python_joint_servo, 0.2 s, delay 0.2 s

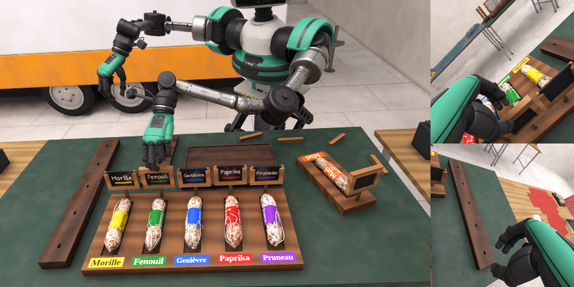R joints 108 57 -87 102 70 -75 48, 581 -228 1048, 0 -1 -100, 100 -2 0, 24, tips 15 27 124, 23 67 126, 6 66 125, -10 40 66, -22 39 60. L joints 78 15 -56 73 17 -98 70, 674 118 979, 10 8 -99, -82 -55 -13, 22, tips 15 -28 125, 24 -65 125, 6 -65 126, -10 -40 66, -21 -39 59. Torso joints 233. Base. Camera 996 704 1485, -56 -60 -57, -70 71 -5
right.servo_j([1.883, 0.998, -1.521, 1.782, 1.226, -1.301, 0.842])
right.gripper.move(0.024)
right.move_thumb(0.015, 0.027, 0.124)
right.move_index(0.023, 0.067, 0.126)
right.move_middle(0.006, 0.066, 0.125)
right.move_ring(-0.010, 0.040, 0.066)
right.move_little(-0.022, 0.039, 0.060)
left.servo_j([1.355, 0.255, -0.984, 1.267, 0.298, -1.705, 1.224])
left.gripper.move(0.022)
left.move_thumb(0.015, -0.028, 0.125)
left.move_index(0.024, -0.065, 0.125)
left.move_middle(0.006, -0.065, 0.126)
left.move_ring(-0.010, -0.040, 0.066)
left.move_little(-0.021, -0.039, 0.059)
torso.move(0.233)
base.move(0.000, 0.000, 0.000)

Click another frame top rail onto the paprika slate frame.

right.move_little(-0.021, 0.039, 0.060)
left.servo_j([1.406, 0.241, -0.956, 1.258, 0.312, -1.749, 1.187])
left.move_index(0.023, -0.065, 0.126)
left.move_middle(0.006, -0.065, 0.125)
left.move_ring(-0.010, -0.041, 0.066)
left.move_little(-0.021, -0.040, 0.059)
